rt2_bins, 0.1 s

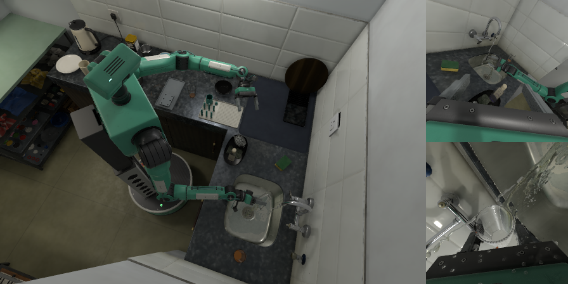R 494 -636 896, 72 -65 -24, 13 47 -87, 59. L 648 -172 1174, -32 -88 -35, -93 22 30, 110. Base. Camera 79 -659 2223, 24 35 -91, 86 -51 4

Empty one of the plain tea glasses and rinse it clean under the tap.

0 128 127 130 134 118 122 140 128 128 128 128 128 128 0 128 128 128
